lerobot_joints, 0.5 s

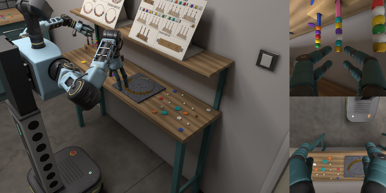R joints 64 111 -27 135 125 -108 -54, 251 -350 1072, 0 0 -100, 0 100 0, 112, tips 19 -66 131, 19 66 131, -19 66 131, -19 -66 131. L joints 80 68 -82 51 -33 57 15, 635 482 974, 71 -53 -48, 60 80 0, 25, tips 18 21 131, 19 -20 131, -19 -20 131, -19 20 131. Torso joints 633. Base. Camera -330 -1190 1706, 55 60 -58, 74 -67 1
{"right_j1.pos": 63.8, "right_j2.pos": 110.7, "right_j3.pos": -27.4, "right_j4.pos": 135.5, "right_j5.pos": 125.1, "right_j6.pos": -108.3, "right_j7.pos": -54.1, "right_grip.pos": 100, "right_thumb_x.pos": 18.5, "right_thumb_y.pos": -65.9, "right_thumb_z.pos": 131.1, "right_index_x.pos": 18.6, "right_index_y.pos": 65.7, "right_index_z.pos": 131.2, "right_middle_x.pos": -18.6, "right_middle_y.pos": 65.7, "right_middle_z.pos": 131.2, "right_ring_x.pos": -18.6, "right_ring_y.pos": -65.8, "right_ring_z.pos": 131.2, "left_j1.pos": 79.7, "left_j2.pos": 68.0, "left_j3.pos": -82.4, "left_j4.pos": 50.6, "left_j5.pos": -33.3, "left_j6.pos": 56.9, "left_j7.pos": 15.2, "left_grip.pos": 22, "left_thumb_x.pos": 18.4, "left_thumb_y.pos": 20.5, "left_thumb_z.pos": 131.0, "left_index_x.pos": 18.6, "left_index_y.pos": -20.4, "left_index_z.pos": 130.8, "left_middle_x.pos": -18.6, "left_middle_y.pos": -20.3, "left_middle_z.pos": 131.0, "left_ring_x.pos": -18.6, "left_ring_y.pos": 20.2, "left_ring_z.pos": 130.7, "t1.pos": 633.0, "forward.pos": 0.0, "left.pos": 0.0, "turn_left.pos": 0.0}

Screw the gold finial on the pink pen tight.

{"right_j1.pos": 63.7, "right_j2.pos": 110.6, "right_j3.pos": -27.4, "right_j4.pos": 135.4, "right_j5.pos": 125.0, "right_j6.pos": -108.3, "right_j7.pos": -54.1, "right_grip.pos": 100, "right_thumb_x.pos": 18.5, "right_thumb_y.pos": -65.8, "right_thumb_z.pos": 131.2, "right_index_x.pos": 18.6, "right_index_y.pos": 65.7, "right_index_z.pos": 131.2, "right_middle_x.pos": -18.6, "right_middle_y.pos": 65.7, "right_middle_z.pos": 131.2, "right_ring_x.pos": -18.6, "right_ring_y.pos": -65.7, "right_ring_z.pos": 131.2, "left_j1.pos": 87.2, "left_j2.pos": 81.3, "left_j3.pos": -94.2, "left_j4.pos": 83.3, "left_j5.pos": -71.1, "left_j6.pos": 22.6, "left_j7.pos": 69.1, "left_grip.pos": 22, "left_thumb_x.pos": 18.4, "left_thumb_y.pos": 20.1, "left_thumb_z.pos": 131.1, "left_index_x.pos": 18.6, "left_index_y.pos": -21.4, "left_index_z.pos": 130.1, "left_middle_x.pos": -18.6, "left_middle_y.pos": -20.2, "left_middle_z.pos": 131.0, "left_ring_x.pos": -18.6, "left_ring_y.pos": 20.2, "left_ring_z.pos": 130.8, "t1.pos": 633.0, "forward.pos": 0.1, "left.pos": 0.1, "turn_left.pos": 0.0}
